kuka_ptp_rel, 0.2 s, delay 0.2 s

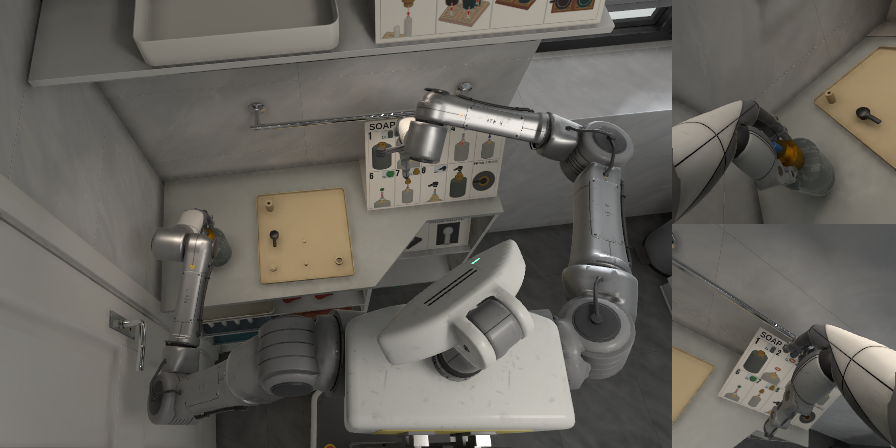R joints 76 35 -65 102 -133 89 -101, 605 8 361, 0 0 -100, 100 0 0, 104, tips 9 -10 133, 25 112 135, 7 113 135, -11 113 131. L joints -12 42 6 110 40 -60 6, 473 535 141, 1 -2 -100, -100 0 -1, 35, tips 14 -24 134, 26 -76 135, 7 -75 135, -11 -46 61. Torso joints 916. Camera -58 169 1388, 41 0 -91, 0 -100 0

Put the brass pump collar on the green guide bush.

R: PTP_REL {A1 0.00, A2 -0.01, A3 0.00, A4 -0.05, A5 0.00, A6 -0.02, A7 -0.03}
L: PTP_REL {A1 0.05, A2 0.00, A3 -0.04, A4 -0.12, A5 0.01, A6 0.06, A7 -0.03}
L: GRIP(20.9)
L: SET_thumb({thumb_x 0.0, thumb_y 4.1, thumb_z 1.5})
L: SET_index({index_x 0.7, index_y -2.5, index_z 0.5})
L: SET_middle({middle_x 0.3, middle_y -2.8, middle_z 0.8})
